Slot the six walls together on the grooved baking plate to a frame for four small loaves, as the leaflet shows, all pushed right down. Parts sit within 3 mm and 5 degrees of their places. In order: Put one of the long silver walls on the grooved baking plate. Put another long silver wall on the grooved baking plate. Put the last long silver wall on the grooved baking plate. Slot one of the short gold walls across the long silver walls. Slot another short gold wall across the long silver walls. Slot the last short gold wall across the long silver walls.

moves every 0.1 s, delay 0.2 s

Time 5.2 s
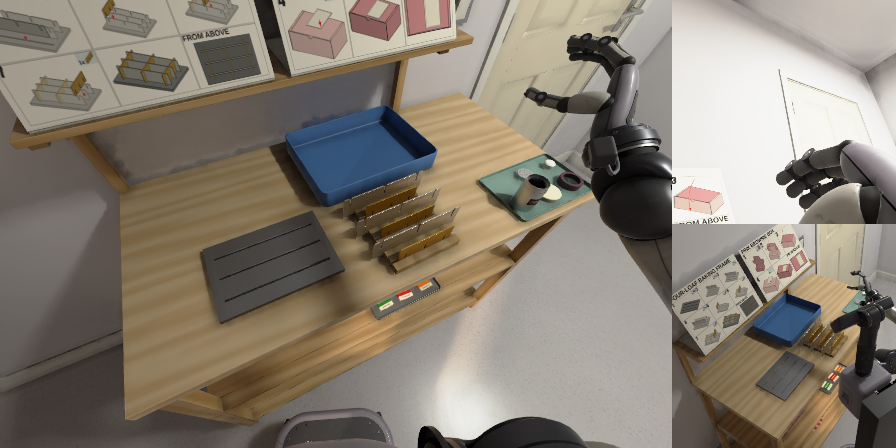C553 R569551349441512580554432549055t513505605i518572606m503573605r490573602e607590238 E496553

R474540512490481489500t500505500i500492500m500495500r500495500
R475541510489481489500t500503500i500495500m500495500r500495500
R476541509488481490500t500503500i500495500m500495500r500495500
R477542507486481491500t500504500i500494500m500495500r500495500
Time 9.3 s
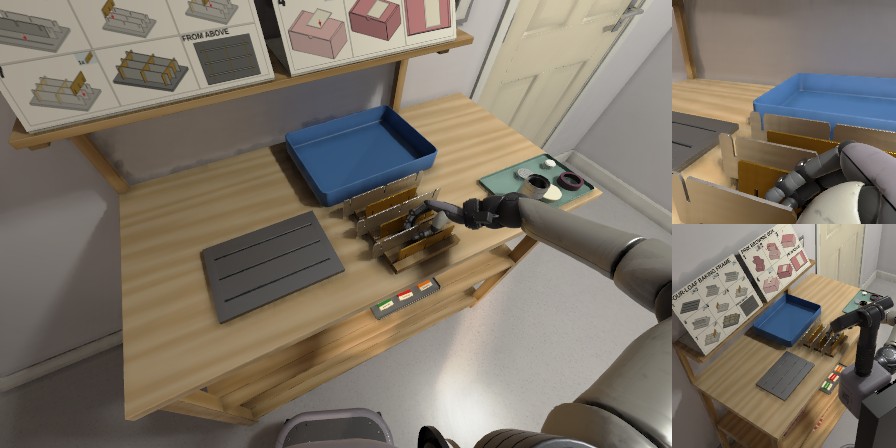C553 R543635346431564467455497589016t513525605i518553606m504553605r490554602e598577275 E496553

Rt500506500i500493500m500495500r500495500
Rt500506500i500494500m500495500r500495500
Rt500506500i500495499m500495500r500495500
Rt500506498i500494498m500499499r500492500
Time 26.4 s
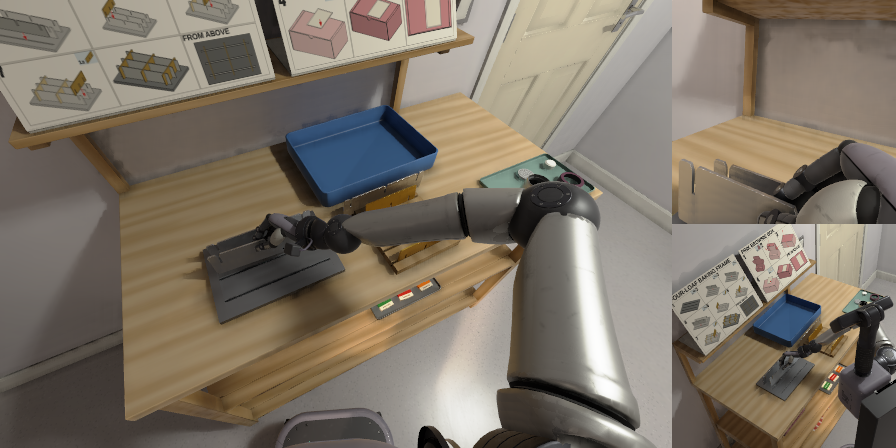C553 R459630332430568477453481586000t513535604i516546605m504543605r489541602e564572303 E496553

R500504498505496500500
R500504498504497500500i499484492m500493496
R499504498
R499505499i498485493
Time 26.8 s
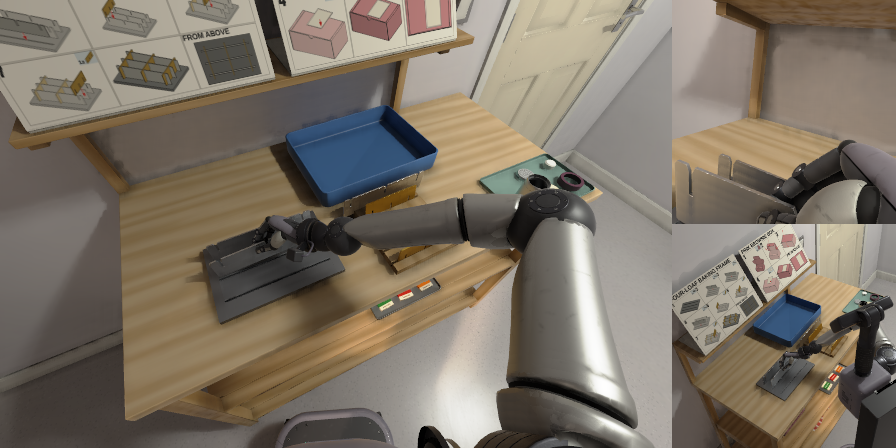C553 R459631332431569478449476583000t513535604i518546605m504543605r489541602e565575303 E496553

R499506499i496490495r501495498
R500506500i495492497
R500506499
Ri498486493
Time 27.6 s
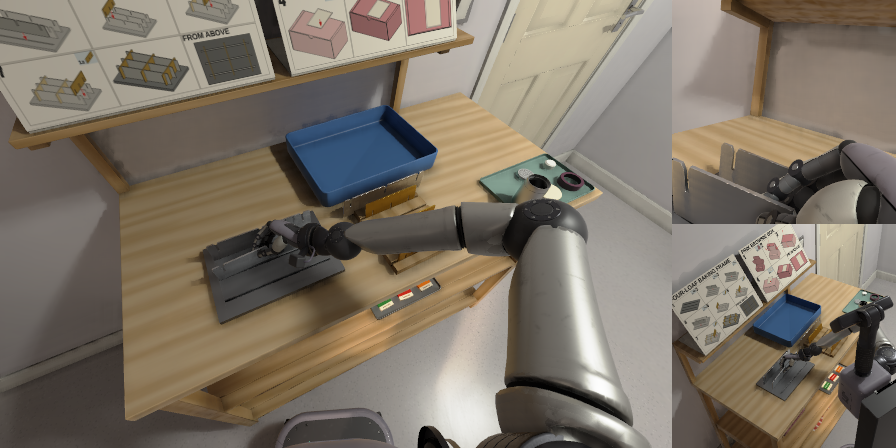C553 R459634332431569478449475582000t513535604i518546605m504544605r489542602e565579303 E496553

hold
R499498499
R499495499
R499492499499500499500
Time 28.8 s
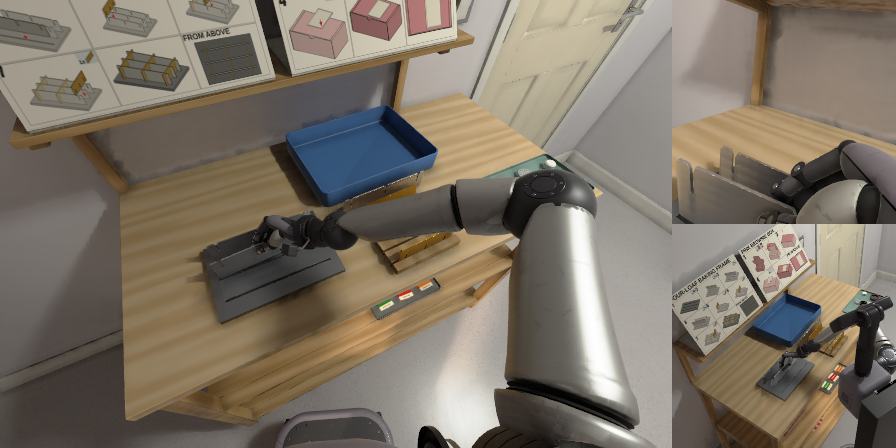C553 R459631332436572474448485584000t512535604i519546605m504544605r489541602e561567304 E496553

hold
R499499499500500502500
R499499500500500503500
R500501500500500503500
R500502500
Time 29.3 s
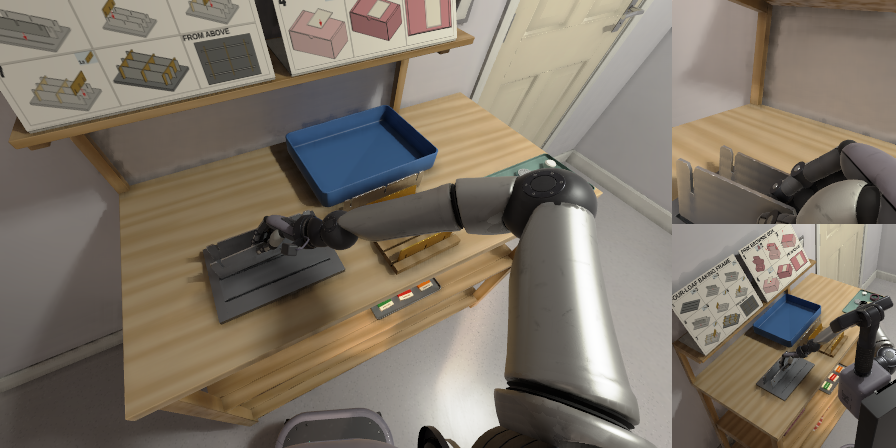C553 R459631332435572474448484584000t512535604i519546605m504544605r489541602e562569304 E496553

R499504499
R499505499
R499506499
R500506499
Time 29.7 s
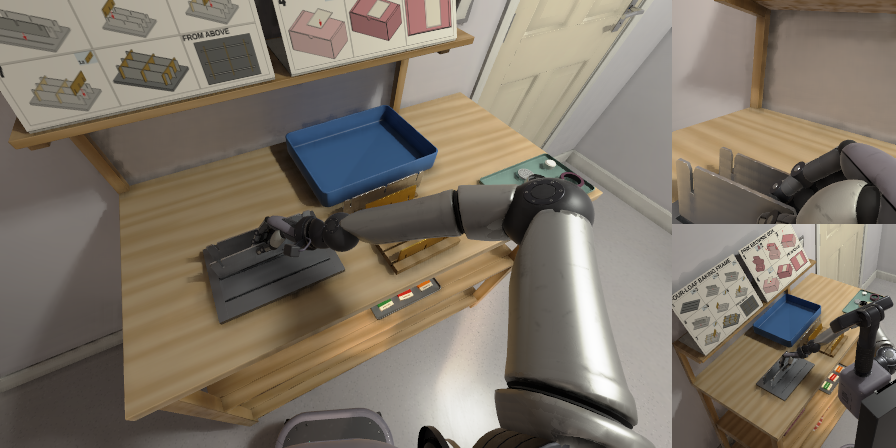C553 R459632332434570474449483584000t512535604i519546605m504544605r489541602e562571304 E496553

R500504499
hold
hold
Rt502526487i498484492m500493497
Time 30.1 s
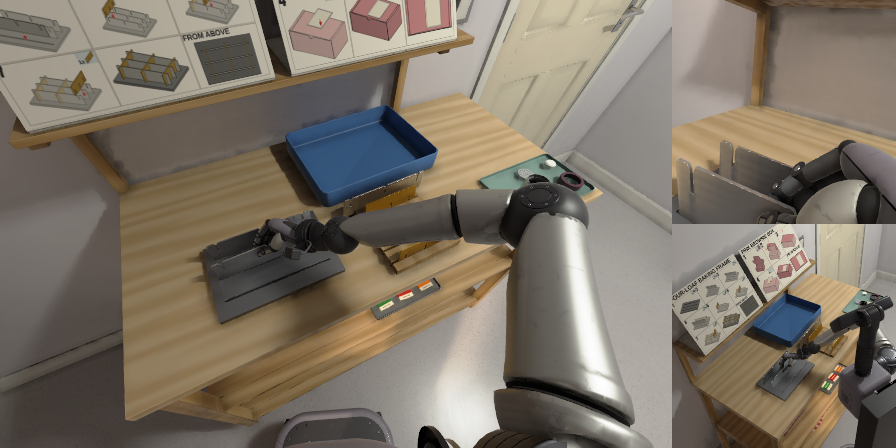C553 R459634332434570474449483584000t512535604i519546605m504544605r489541602e562573304 E496553

hold
hold
R497500499500500501500i500482492m501494497
R496501498
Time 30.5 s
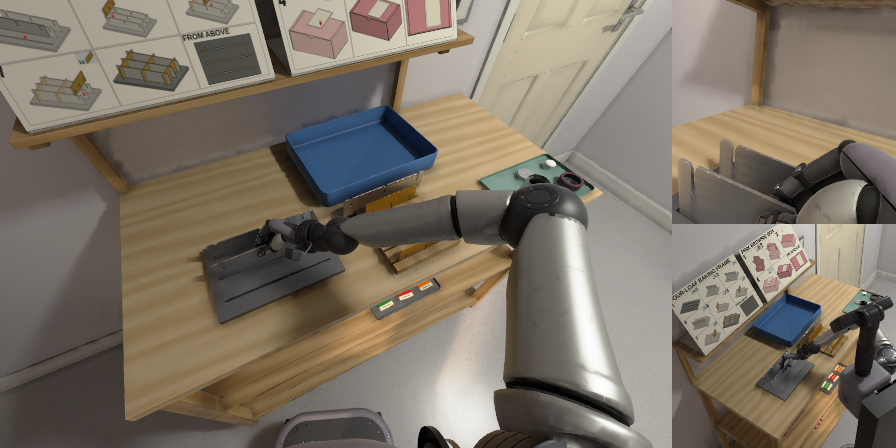C553 R459634332434570474449483584000t512535604i516546605m503544605r489541602e562573304 E496553

R497502498500500502500
R498502499499500503500
R500504499499500503500
R501504500499500503500
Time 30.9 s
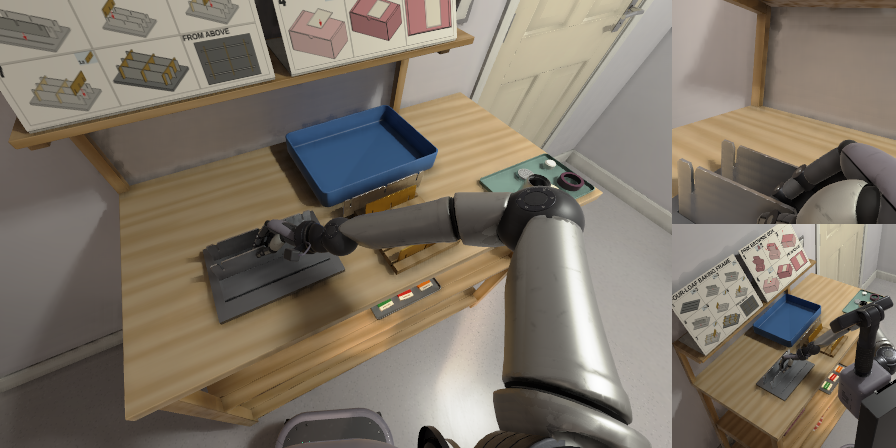C553 R458635332433569474449482584000t512535604i516546605m503544605r489541601e563576304 E496553

hold
R500502499
hold
hold
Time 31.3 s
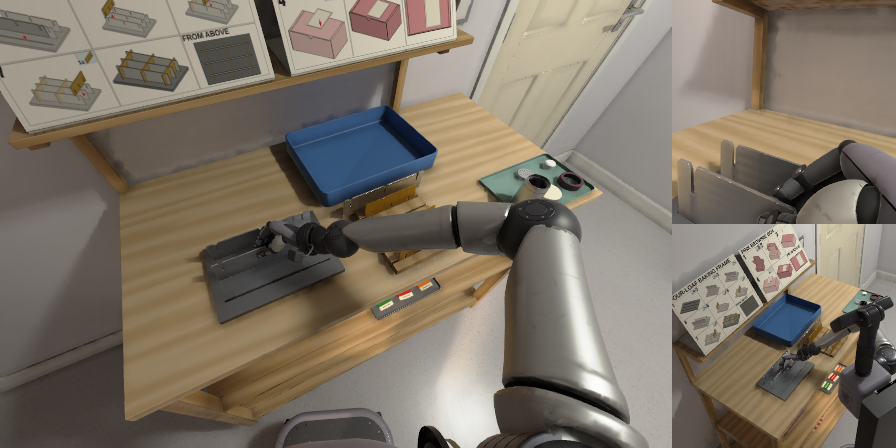C553 R458636332430567473450481584000t512535604i516546605m503544605r489541601e564580303 E496553

hold
R500501498
hold
R500501498499500500500t500520491i500486494m500495498r501497499
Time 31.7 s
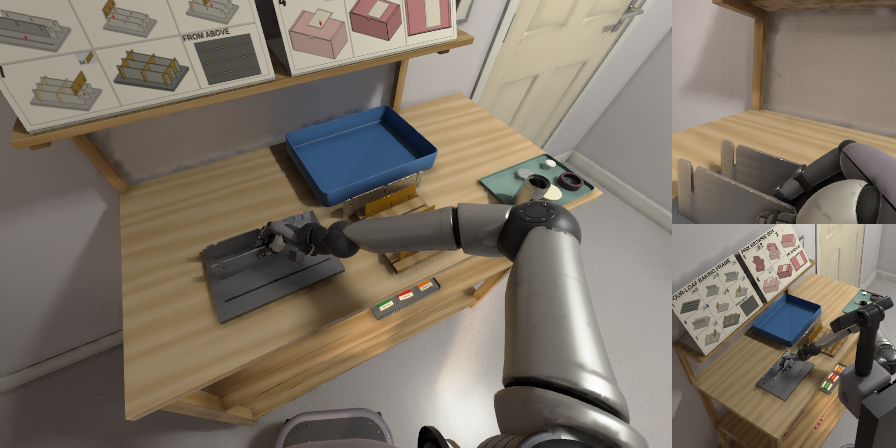C553 R459636332430567473450481584000t513535604i516546605m503544605r489541601e565580303 E496553

Rt500507497i500495498m500498499r500499500
R499501499t500499500i500501500m500501500r500501500
Rt500498500i501502500m500502500r500502500
Rt500497500i500504500m500503500r500504500
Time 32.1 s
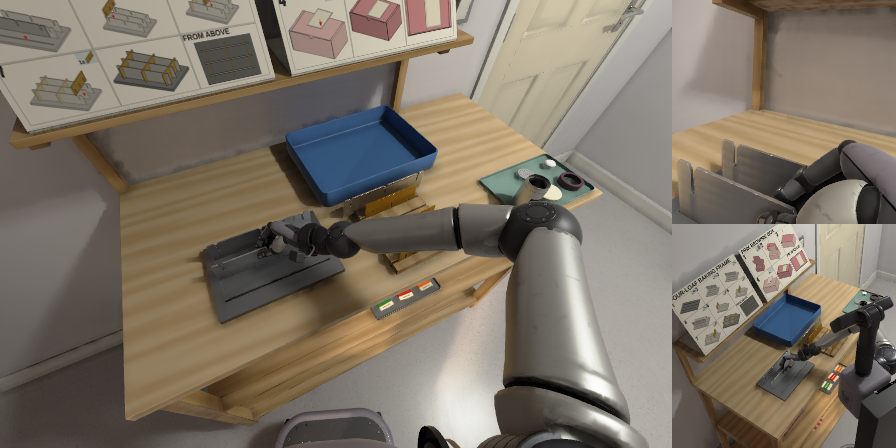C553 R459636332430566473450482584000t513534604i516547605m503544606r489542602e565580303 E496553

Rt500496500i500504500m500504500
Rt500493500i501506500m500507500r500506499
Rt500495500i501503500r500507500
Ri501501500r500507500
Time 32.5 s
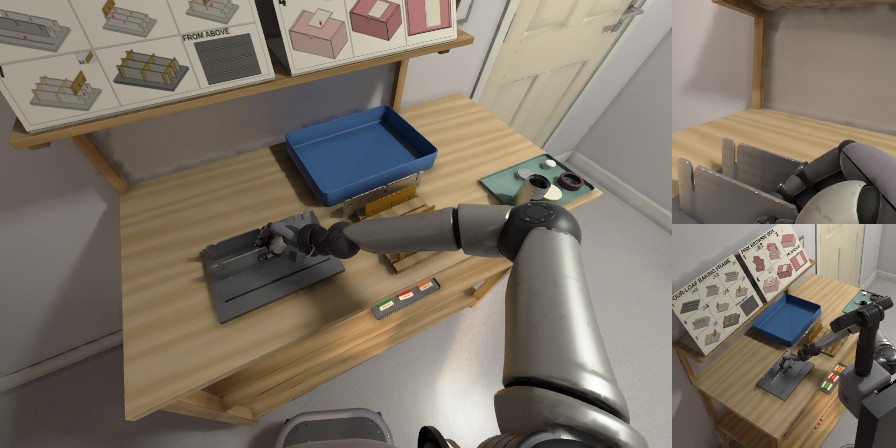C553 R459636332430566473450482584008t513529604i516551605m503549606r489546602e565580303 E496553

Ri501500500
hold
hold
R499487499
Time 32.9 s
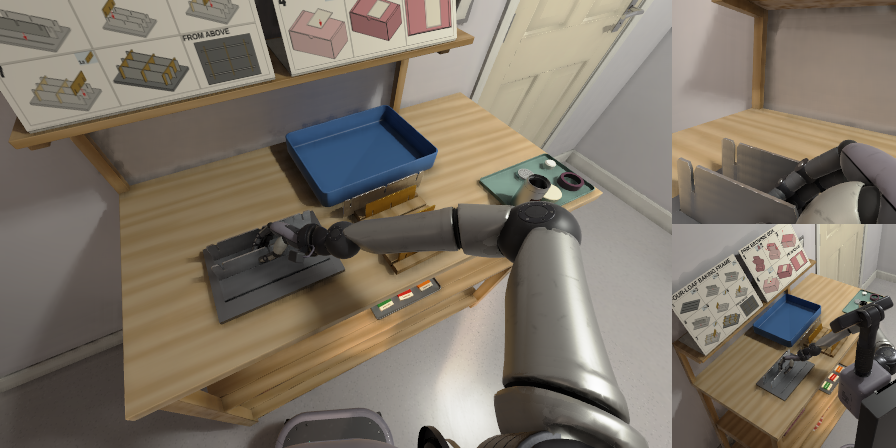C553 R459636332430566473450482584014t513527604i517553605m503553606r489553602e565580303 E496553

R500474500
R504461503
R511458508t500499500r500501500
R524466519
R538478529499500499500t500498500i500501500m500501499
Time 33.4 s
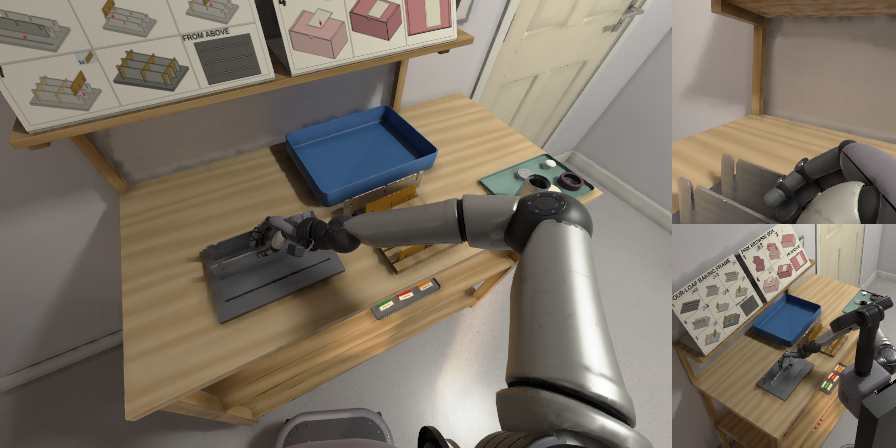C553 R459628332430566473450482584014t513526604i517553605m503553606r489553602e566571303 E496553

R549488536498501499500t500499500
R554493537497501499500t500499500i500501500m500501500r500501500
R557496535497501499500
R557496532497501499500t500499500i500501500m500501500
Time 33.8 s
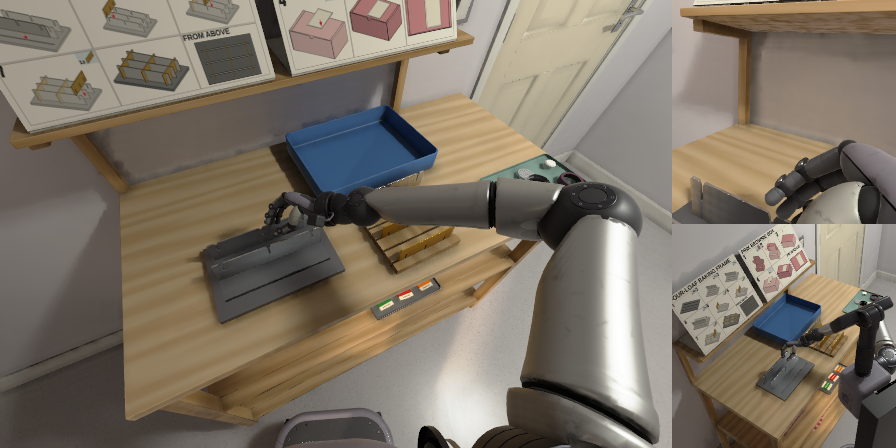C553 R472620342431566472450483585016t513525604i517554605m503554605r489554602e575569298 E496553

R559498529497501499500
R560498527497502499500
R561500524496502499500
R562501522496502499500
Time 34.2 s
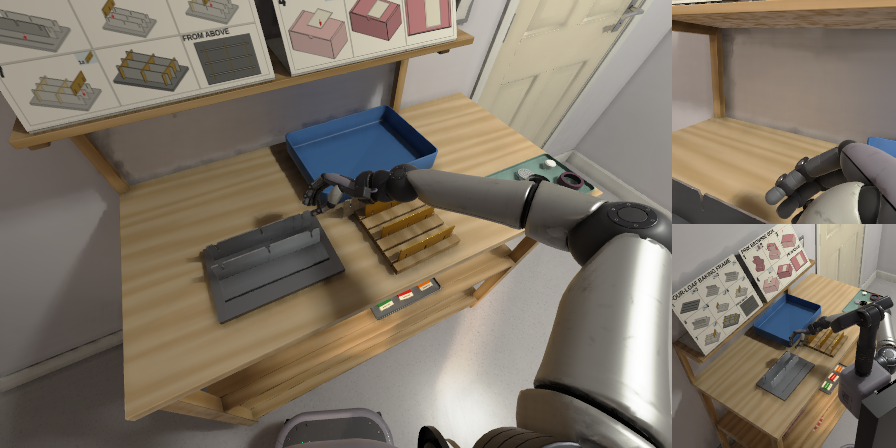C553 R492619353431566471451487586018t513524604i517554605m503554605r489555602e582572293 E496553

R563502519496502499500e513508489
R564503516496502499500e512510490
R562504515495502499500
R556506517495502499500
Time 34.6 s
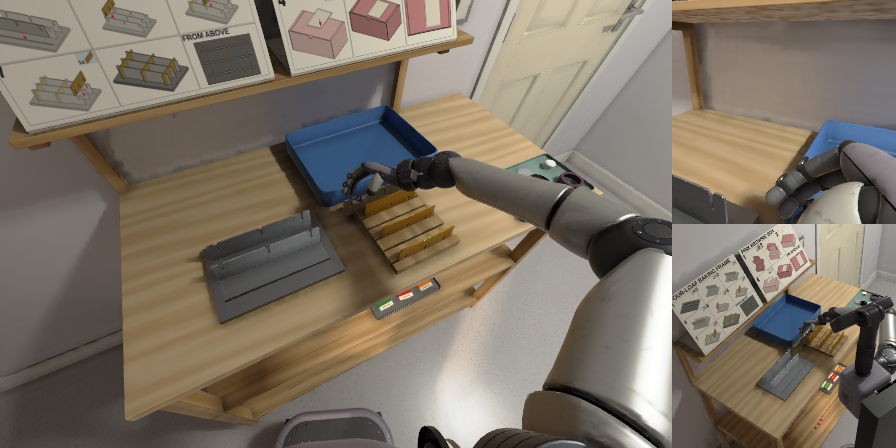C553 R513620360431565469453491588018t513524604i517555605m503555605r489555602e586574289 E496553

R534508526
R510509534
R492508535499500499500
R487507530
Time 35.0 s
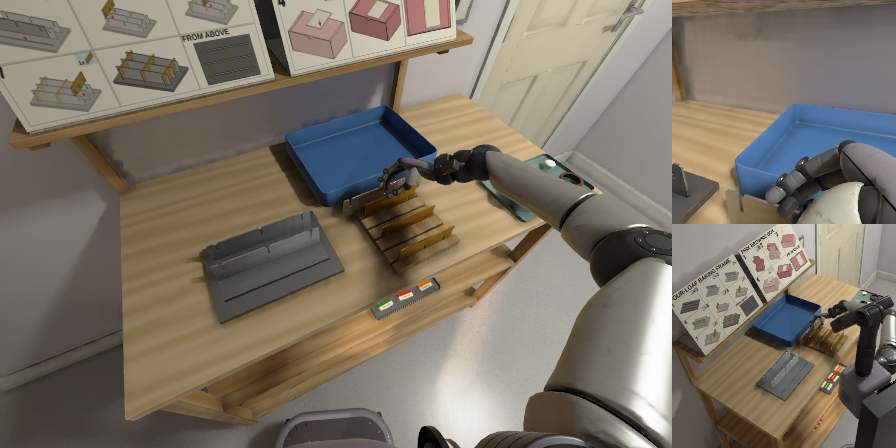C553 R530622367430564468455496589018t513524604i517555605m503555605r489555602e582577293 E496553

R490504519
hold
hold
R499499499
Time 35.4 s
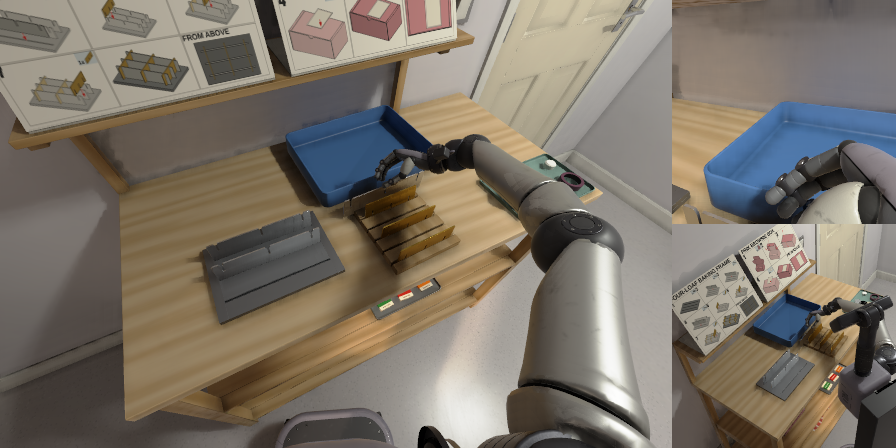C553 R527625376431564467454497589018t513524604i517555605m503555605r489555602e572581299 E496553

hold
hold
R499506499
R499513499501500500500t500501500i500499500
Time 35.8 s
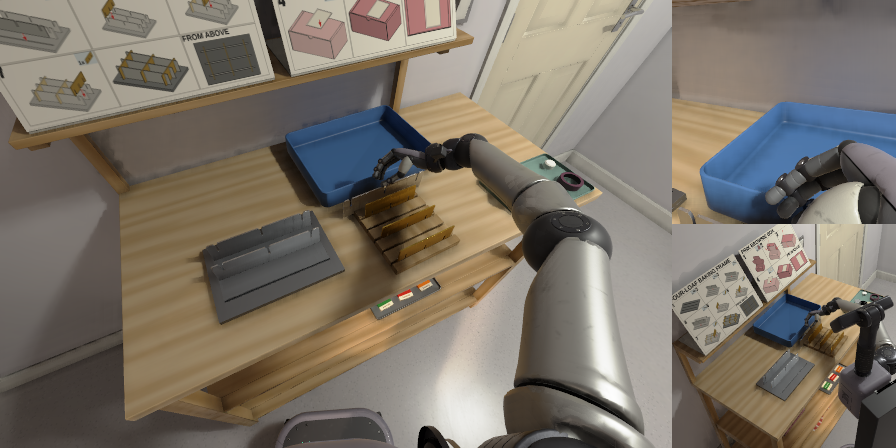C553 R527625377431564467455497589018t513524604i517555605m503555605r489555602e572581299 E496553

R498520499m500499500
R498523499m501500500r501499500
R498522499t500505499i500497499m500499500
R499519498t500501500i500499500
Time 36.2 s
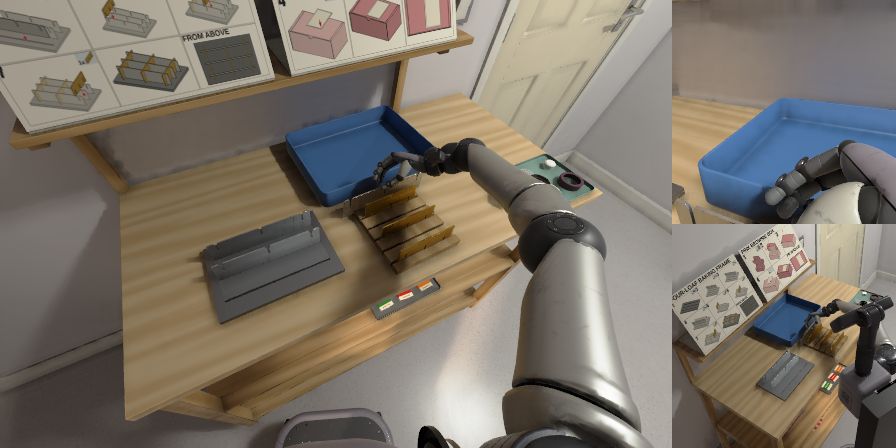C553 R527629377431564467455496589017t513525604i517554605m503554605r489555602e571584300 E496553

R499512498t500499500i500501500
R499506499i500501500
Ri500501500
Rt500503500i500496500m500496500r500497500
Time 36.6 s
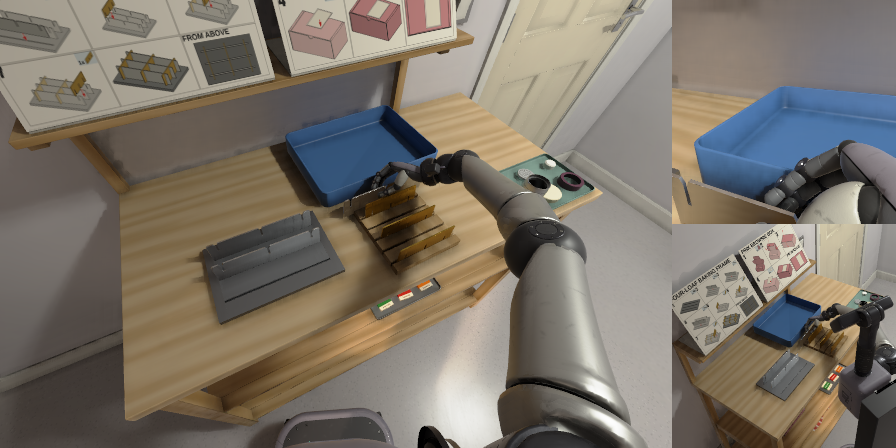C553 R527635377431564467455496589015t513526604i517553605m503554605r490554602e569587300 E496553

Rt500504500r500496500
Rt500504500i500496500m500495500
Rt500504500i500495500m500495500r500496500
Rt500504500m500495500r500496500
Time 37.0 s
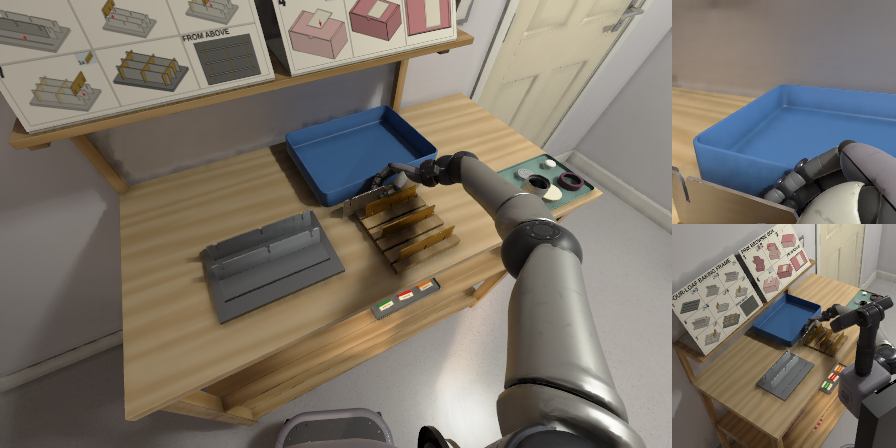C553 R527636377431564467455496589010t513528604i517550605m503550605r490551602e568587301 E496553

Rt500504500i500495500m500495500r500496500
Rt500504500i500495500m500495500r500496500
Rt500501500m501500500r500495500
Rt501510496i500495497m501498498r500494500
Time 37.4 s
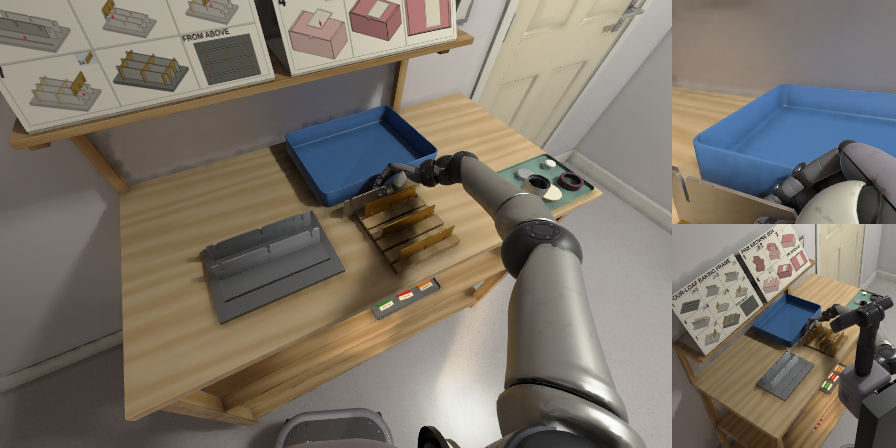C553 R527636377431564467455496589001t513531604i517546606m503545605r490546602e568587301 E496553

Rt502521490i499490494m501495496
Rt504529485i499486492m500492496r500496498
Rt503526486r501494497
hold
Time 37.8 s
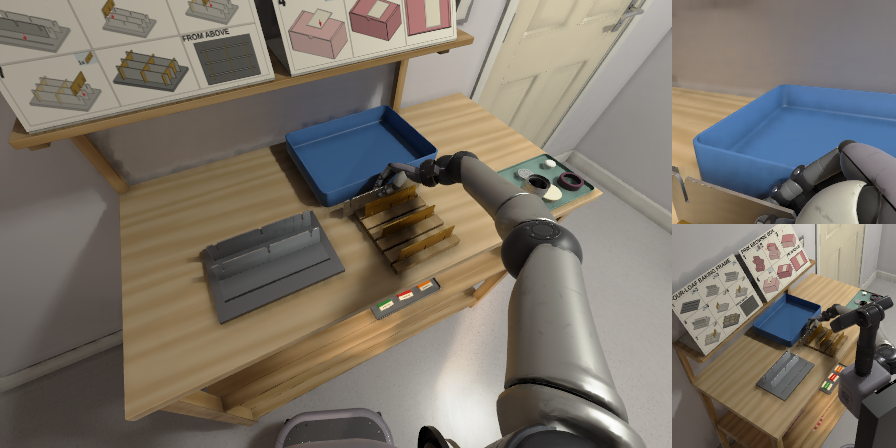C553 R527636377431564467455496589000t513534604i517544605m504544604r489543603e568587300 E496553

hold
R500496498504499502500i501485493
R500491498509498504500t503524487
R500482498511497505500
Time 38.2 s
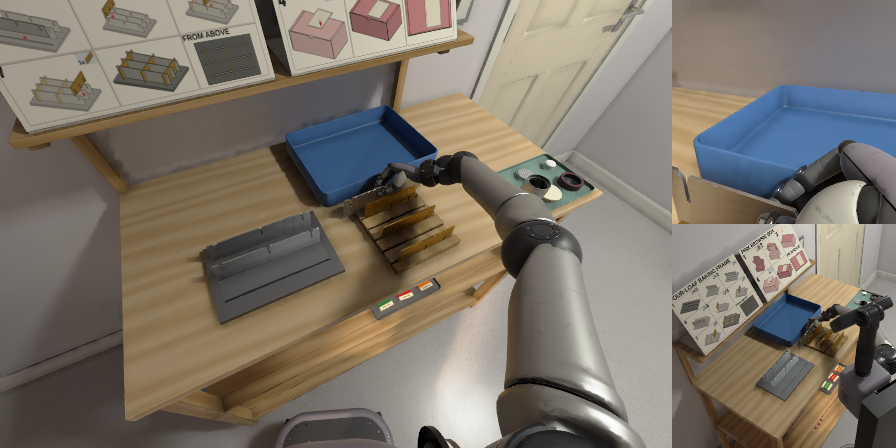C553 R526636377431564468454495589000t512534603i516544605m503544605r489543603e569587300 E496553

R500471498511497504500
R500457496
R498449494504499501500
R483452491t502523488i501482492r500497499
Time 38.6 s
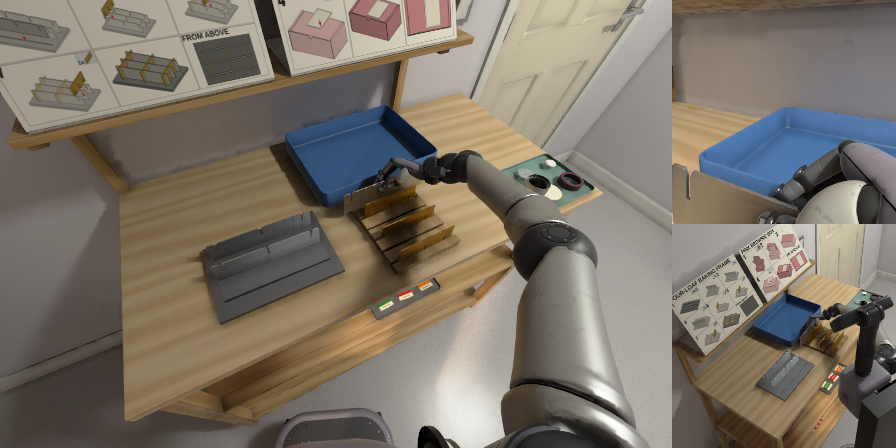C553 R527628376429565473452483586000t513535603i516545605m503543604r490540602e573585298 E496553

R464464490
R445477488
R435486485e497489502
R432492480501500499500e496491502
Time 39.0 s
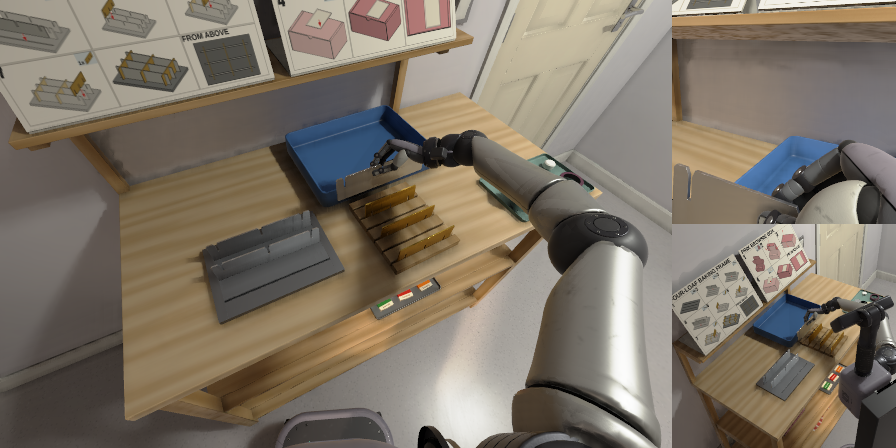C553 R517615374428565474452481586000t513535603i516545606m503543604r489540602e577576296 E496553

R432494474501501499500
R435494467501501499500
R439496461
R444497454501501499500t501523488i500482490r501496498
